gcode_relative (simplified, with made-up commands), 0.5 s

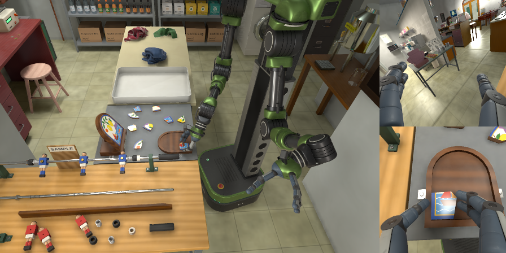R 464 147 37, 53 -18 -83, -19 -98 9, 50, tips 0 -34 145, 12 32 146, -12 34 147. L 387 738 417, 79 58 -18, 47 -77 -42, 126, tips 0 75 145, 12 -74 147, -12 -74 147. Base. Camera 769 1010 1082, -26 -67 -70, -95 32 4

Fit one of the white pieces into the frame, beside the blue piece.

T1 G91 G1 X3.7 Y-17.6 Z18.4 A1.2 B0.9 C0.5 S53.7
T1 M100 (thumb) 0.0 -1.4 0.0
